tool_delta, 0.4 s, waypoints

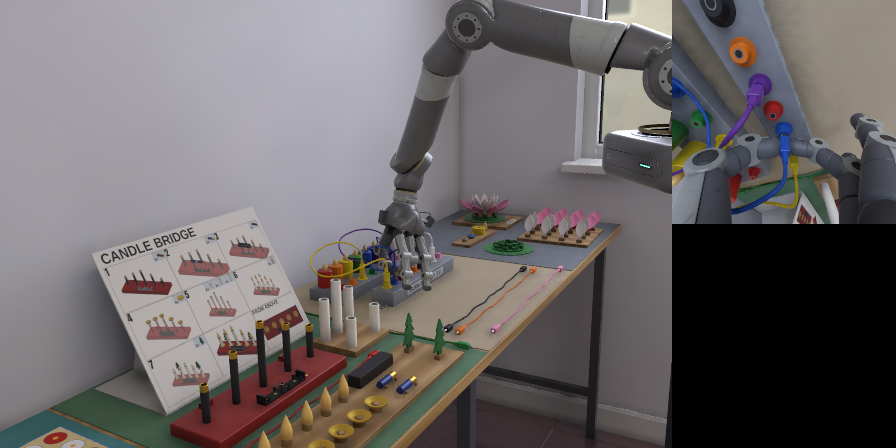R 120 510 1590, -19 97 -16, 52 -4 -85, 5, tips 0 -15 157, 30 95 176, 0 14 159, -30 95 176. Base. Camera 570, -1 23 97, 100 4 0

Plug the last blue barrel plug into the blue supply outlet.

R504500512500500500495t500518488i500500500m500470479r500500500 B500500500
